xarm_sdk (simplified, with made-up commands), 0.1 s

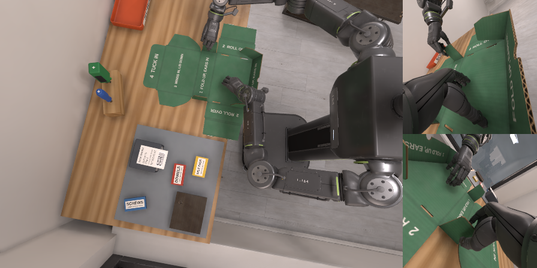R 541 -363 882, 21 11 -97, 10 99 14, 16, tips 13 18 104, 13 58 105, 5 37 62, -8 34 56, -18 33 51. L 415 -179 841, 4 -1 -100, -54 84 -3, 80, tips 13 7 104, 18 -86 105, 3 -86 105, -10 -86 102, -23 -84 88. Base. Camera 564 171 1865, -1 -13 -99, -100 -6 2
right.set_servo_cartesian([541.0, -362.5, 881.8, 172.0, 11.1, 172.6])
right.set_gripper_position(173)
right.move_thumb(12.8, 18.3, 104.1)
right.move_index(12.9, 57.9, 105.2)
right.move_middle(5.3, 36.7, 62.4)
right.move_ring(-8.4, 34.0, 55.8)
right.move_little(-18.0, 32.9, 50.5)
left.set_servo_cartesian([414.8, -179.1, 840.6, -178.5, 1.6, -147.1])
left.set_gripper_position(844)
left.move_thumb(12.8, 7.0, 104.4)
left.move_index(17.6, -85.7, 105.2)
left.move_middle(3.1, -85.6, 105.3)
left.move_ring(-10.1, -86.0, 101.6)
left.move_little(-23.4, -84.3, 87.8)
base.move(0.0, 0.0, 0.0)

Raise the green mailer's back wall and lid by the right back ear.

right.set_servo_cartesian([542.0, -362.5, 881.1, 172.0, 11.1, 172.6])
right.set_gripper_position(129)
right.move_thumb(12.8, 21.2, 104.1)
right.move_index(12.9, 53.9, 105.2)
right.move_middle(5.2, 36.7, 62.5)
right.move_little(-17.2, 33.0, 50.1)
left.set_servo_cartesian([417.6, -192.0, 839.7, -178.2, 2.4, -157.8])
left.set_gripper_position(847)
left.move_thumb(12.9, 6.7, 104.6)
left.move_index(17.6, -85.2, 105.2)
left.move_middle(3.1, -85.4, 105.4)
left.move_little(-23.5, -85.7, 87.6)
base.move(-0.1, -0.2, 0.0)
